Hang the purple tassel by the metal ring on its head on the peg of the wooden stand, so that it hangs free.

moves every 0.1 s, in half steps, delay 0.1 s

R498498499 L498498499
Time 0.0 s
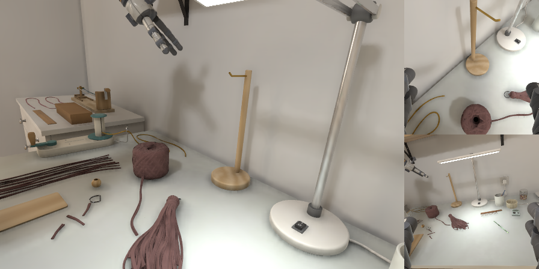C518 R430486204562513577576514436126t500425646i512574647m488574647e378477178 L478496418565576498492504400126t500575645i512426647m488426647e425456398

R498502499 L498502499
R499514502e500514500 L500512500e500514500
R499528502e500530500 L500526500e502530501
R500538500e500542500 L498540499e500542500
R498546499e500548500 L497548500e500548500
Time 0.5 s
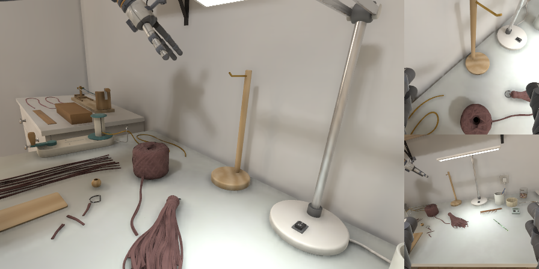C518 R430489205562513577576514436126t500425646i512574647m488574647e378481178 L478499418565576498492504400126t500575645i512426647m488426647e425459398

R498548499e500548500 L499546502e500548500
R500546500e500546500 L500544500e500546500
R500544500e500544500 L498544499e500546500
R497538500e500538500 L498538499e500540500
R497528500e500532500 L499528502e500532500
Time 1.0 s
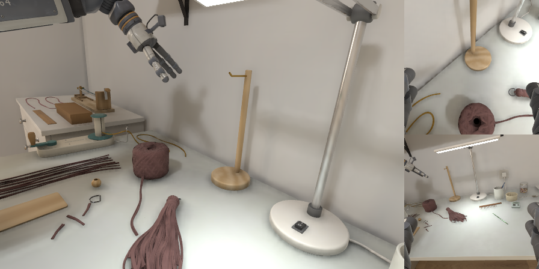C518 R430504204562513577576514436126t500425646i512574647m488574647e378494178 L477514418565576498492504400126t500575645i512426647m488426647e425472398

R500534500e500538500 L500534500e500538500
R500540500e500542500 L498540499e500542500
R498536499e500538500 L498534499e500538500
R498536499e500538500 L499534502e500538500
R500534500e500538500 L500534500e500538500
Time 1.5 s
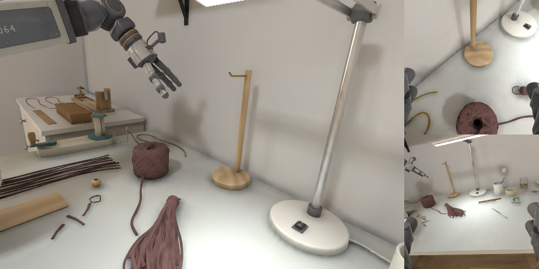C518 R430513204562513577576514436126t500425646i512574647m488574647e378504178 L478523418565576498492504400126t500575645i512426647m488426647e425482398

R500522500e500526500 L498524499e500528500
R497508500
hold
hold
hold
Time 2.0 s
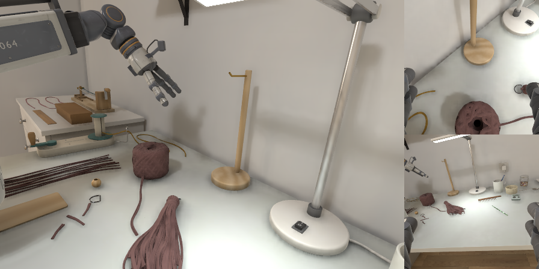C518 R430518204562513577576514436126t500425646i512574647m488574647e378509178 L477528418565576498492504400126t500575645i512426647m488426647e425488398

R500500500 L500500500
Lt500497500i500504500m500504500
L503504493497492503500t500488500i500512500m500512500
L508510486495484506500t500488500i500512500m500512500
L515516479494478511500t500490500i500511500m500511500
L519520474492474514500t500493500i500511500m500511500
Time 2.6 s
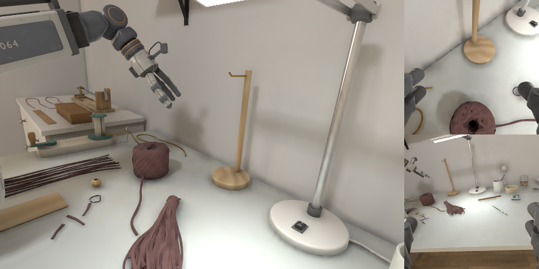C518 R430518204562513577576514436126t500425646i512574647m488574647e378510178 L479530416563578501500502400109t500564646i512438647m488438647e426488396

L518522471492470514500t500494500i500511500m500511500
L518524471492470514500t500494500i500511500m500511500
L518524471490470515500t500494500i500511500m500511500
L518526471490468515500t500493500i500511500m500511500
L517526470492466514500t500492500i500511500m500511500
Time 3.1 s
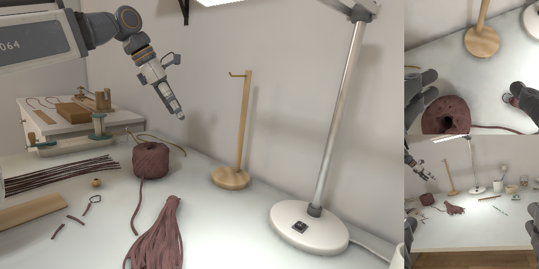C518 R430518204562513577576514436126t500425646i512574647m488574647e378510178 L484537409549586511528496404083t500554646i512454647m488454647e435490385

L514526467493468512500t500491500i500512500m500512500
L512528466493468512500t500491500i500511500m500511500
L512528463493466512500t500491500i500505500m500505500
L510528462493466512500t500491500i500504500m500504500
L507528459494466511500t500489500
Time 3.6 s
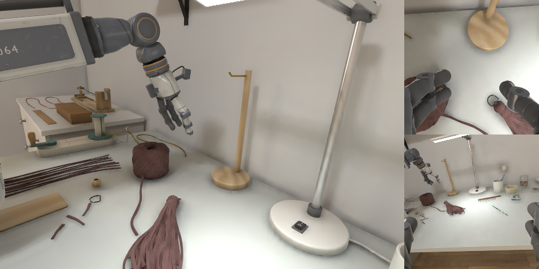C518 R430518204562513577576514436126t500425646i512574647m488574647e378510178 L488545399534592518557495418056t500541646i512468647m488468647e445493375

L505528455494466511500t500494499i500507499m500507499
L502528453494466511500i500501500m500501500
L501526452495466509500t500498500
L499526450495466509500t500498500
L498526452495466509500
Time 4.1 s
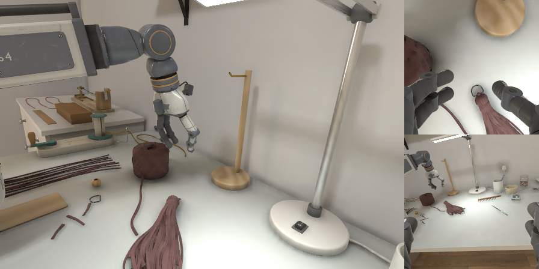C518 R430518204562513577576514436126t500425646i512574647m488574647e378510178 L488553387518596522581498441045t500533646i512471647m488471647e454498364

L496526453498466509500
L494528457499464507500
L495530462498464506500
L496532473498468506500
L498532483501470506500
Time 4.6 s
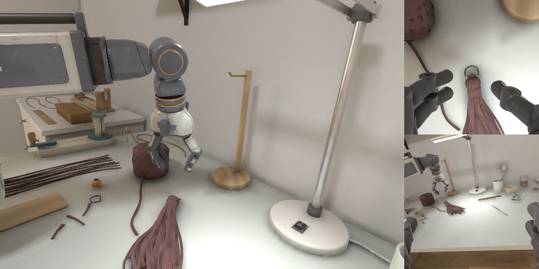C518 R430518204562513577576514436126t500425646i512574647m488574647e378510178 L487562375504597525596504471045t500532645i512470647m488470647e460503353

L498530493499474504500
L498524499500482503500
L499512502499490502500
L499502502
L499498502500500500500
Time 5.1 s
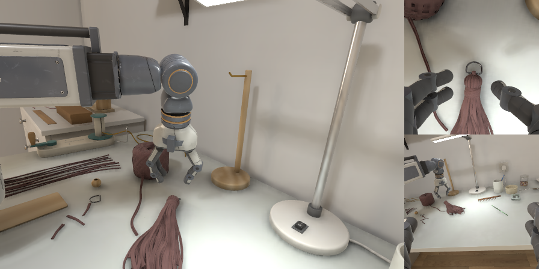C518 R430518204562513577576514436126t500425646i512574647m488574647e378510178 L487568374496597525599507488045t500532645i512470647m488470647e464509352

hold
L498500499
L498514499
L498528499
L500538500
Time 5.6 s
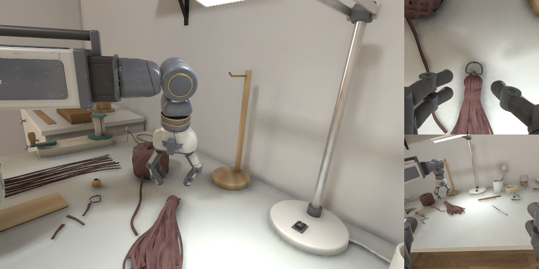C518 R430518204562513577576514436126t500425646i512574647m488574647e378510178 L486571374496597525599507488045t500532645i512470647m488470647e464510352

L500544500
L498542499
L497536500500502500500
L499528502
L500520500
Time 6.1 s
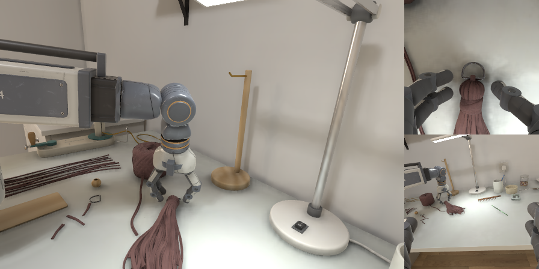C518 R430518204562513577576514436126t500425646i512574647m488574647e378510178 L486582374496597525599508487045t500532645i512470647m488470647e464519352

L500510500
hold
L497498500
Lt500495500i500506500m500506500
hold
Lt500495500i500506500m500506500
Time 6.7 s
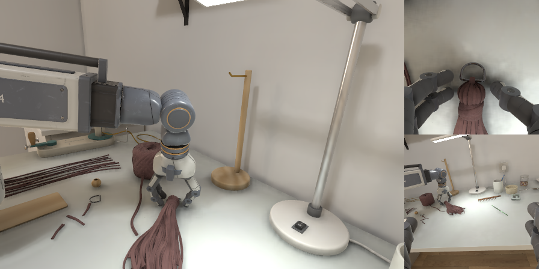C518 R430518204562513577576514436126t500425646i512574647m488574647e378510178 L486584374496597525599507487040t500530645i512473647m488473647e464521352

Lt500495500i500506500m500506500
Lt500495500i500506500m500506500
Lt500495500i500506500m500506500
Lt500495500i500506500m500506500
Lt500499500i500501500m500501500
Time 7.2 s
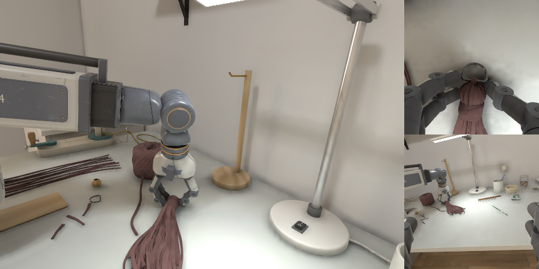C518 R430518204562513577576514436126t500425646i512574647m488574647e378510178 L486584374496597525599507487025t500523646i512481647m488481647e464521352

Lt500496498i500504498m500504498
L500498500t500492497i500506497m500507497
Lt500489496i500509497m500509497
hold
hold
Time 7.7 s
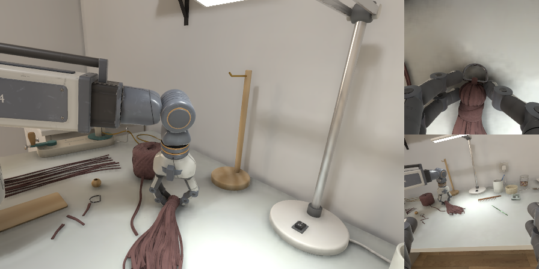C518 R430518204562513577576514436126t500425646i512574647m488574647e378510178 L486584374496597525599507487022t500521645i512482646m488482646e464521352

Lt500490497
hold
hold
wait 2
L497496500
hold
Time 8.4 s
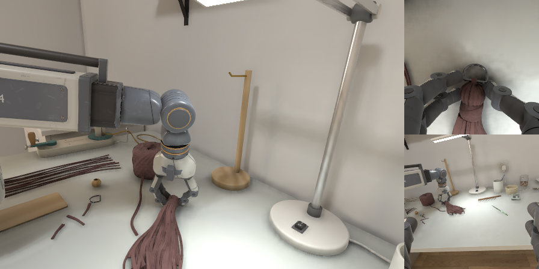C518 R430518204562513577576514436126t500425646i512574647m488574647e378510178 L486584374496597525599507487020t500520645i512482646m488483646e464521352

hold
hold
L502482504497504497500
L502466507494508495500
L502452510492514491500
L504438514489518488500
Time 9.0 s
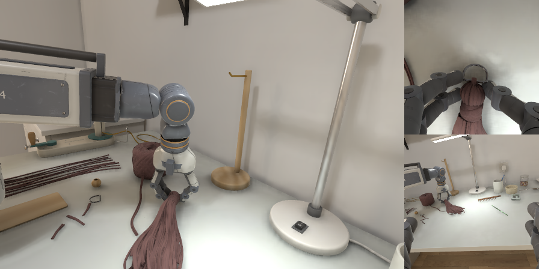C518 R430518204562513577576514436126t500425646i512574647m488574647e378510178 L487581375499597523599505484020t500520645i512482646m488483646e463518353

L506422518487522487500
L506410521488526483500
L508408519491528480500
L511410519492528478500
L515416517496528476500
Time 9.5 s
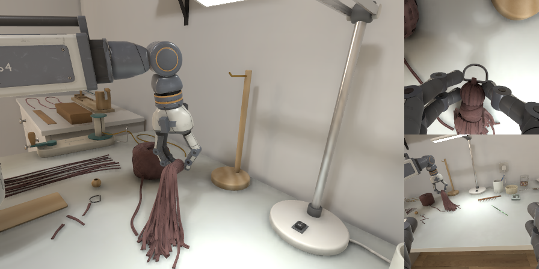C518 R430518204562513577576514437126t500425646i512574647m488574647e378510178 L489560379516598511592489463020t500520645i512482646m488484646e456502362

L519424515500528474500
L524432512503526474500
L528440510507526472500
L534446509510524472500
L539450506513522472500
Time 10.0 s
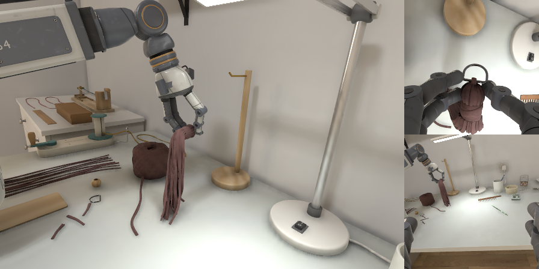C518 R430518204562513577576514437126t500425646i512574647m488574647e378510178 L495541382538592504577471443020t500520645i512482646m488484646e450490368

L545458505514518470500
L549462506514516470500
L552466506517514470500
L555470506519514469500
L556476504519510469500
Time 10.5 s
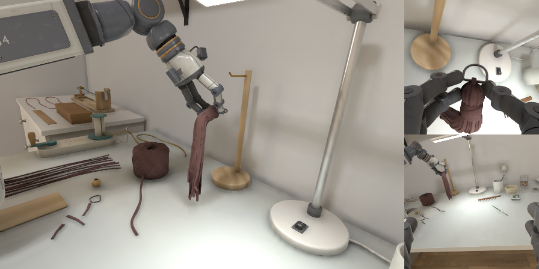C518 R430518204562513577576514436126t500425646i512574647m488574647e378510178 L510528384564576506553461425020t500520645i512482646m488484646e449488368

L557480505519506467500
L556484504521504468500
L555488506521502468500
L552492506521498468500
L545494508522494469500
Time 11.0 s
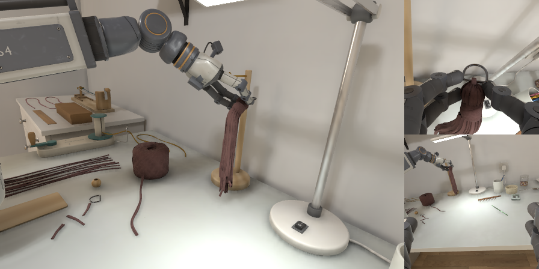C518 R430518204562513577576514436126t500425646i512574647m488574647e378510178 L526523386584552514536464414020t500520645i512482646m488484646e453495366

L538498507522492469500
L532502508521490471500
L525504507521488471500
L518504507523488472500
L507504508519488477500
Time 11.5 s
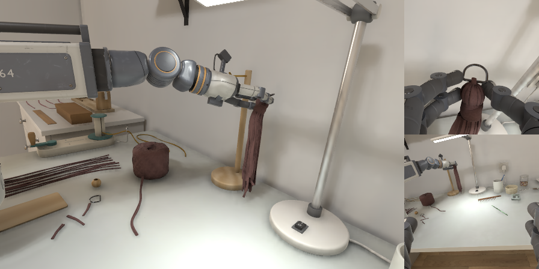C518 R430518204562513577576514436126t500425646i512574647m488574647e378510178 L537523388593523528534472410020t500520645i512482646m488484646e457509361

L499504507516488480500
L496504505516488480500
L491504505519486477500
L482504506520484475500
L474504507520482475500
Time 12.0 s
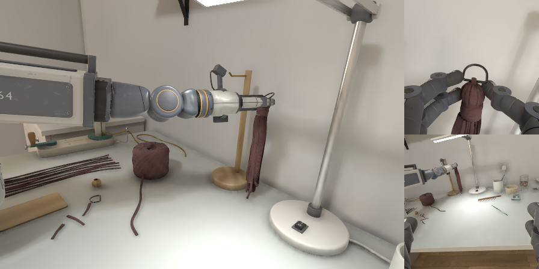C518 R430518204562513577576514436126t500425646i512574647m488574647e378510178 L538524390592500540539480410020t500520645i512482646m488484646e458522356

L468502508520482475500
L461500507521482474500i500509497m500506498
L457496506523480475500
L454492506523480475500
L451488507520480475500
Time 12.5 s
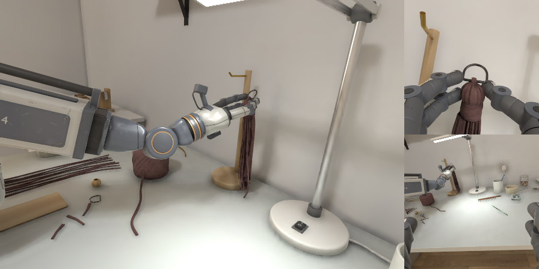C518 R430518204562513577576514436126t500425646i512574647m488574647e378510178 L528525392579468552551488415020t500520645i512482646m488484646e457536353

L450484508520482475500
L448478510520482475500
L454476512519484477500
L462474513515486481500
L469476513511488486500
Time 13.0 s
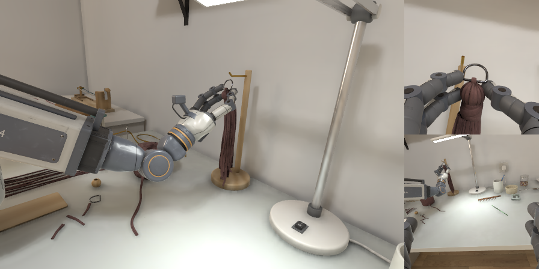C518 R430518204562513577576514436126t500425646i512574647m488574647e378510178 L514520394560442555562490422020t500520645i512482646m488484646e456545353

L478480511509490489500
L488488506
hold
L499498502501500498500
L500498500
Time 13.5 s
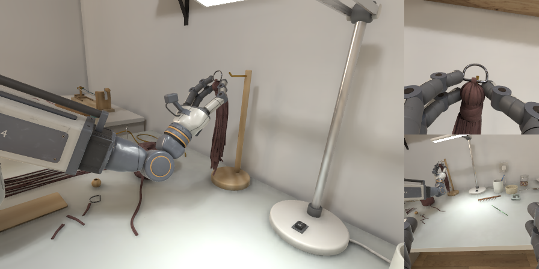C518 R430518204562513577576514436126t500425646i512574647m488574647e378510178 L509516396551434554566490426020t500520645i512482646m488484646e456545355

hold
hold
hold
hold
hold
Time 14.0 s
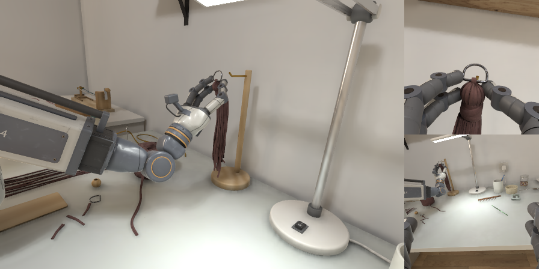C518 R430518204562513577576514436126t500425646i512574647m488574647e378510178 L509516396551433554566490426020t500520645i512482646m488484646e457546355

hold
hold
hold
hold
hold
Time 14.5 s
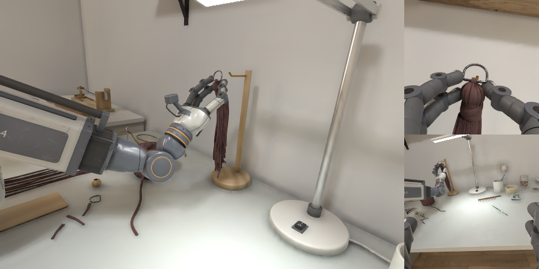C518 R430518204562513577576514436126t500425646i512574647m488574647e378510178 L509516396551433554566490426020t500520645i512482646m488484646e457546355

hold
hold
hold
hold
hold
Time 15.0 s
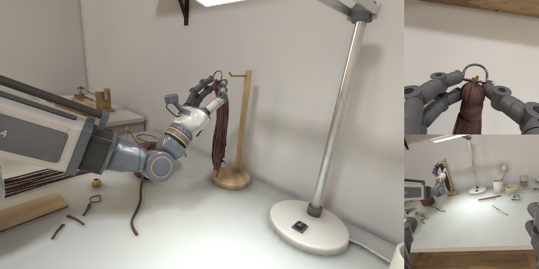C518 R430518204562513577576514436126t500425646i512574647m488574647e378510178 L509516396551433554566490426020t500520645i512482646m488484646e457546355

hold
L502496501
L509492508
L518488512
L523488516
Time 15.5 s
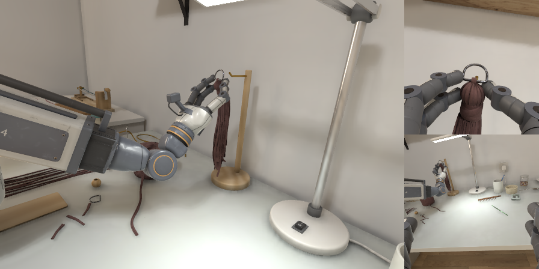C518 R430518204562513577576514436126t500425646i512574647m488574647e378510178 L510515397551433554566490426020t500520645i512482646m488484646e458545356

L525490517
L520494516
L516498515
L513502513
L513504513
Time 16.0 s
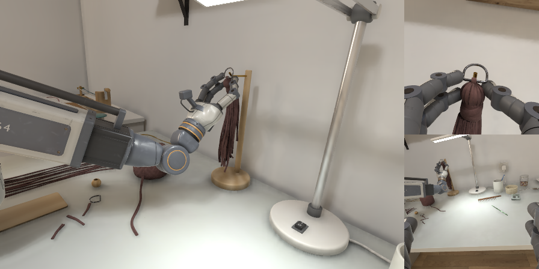C518 R430518204562513577576514436126t500425646i512574647m488574647e378510178 L517514401551433554566490426020t500520645i512482646m488484646e463545360

L513506513
L513506513
L513504513
L511502514
L510502513
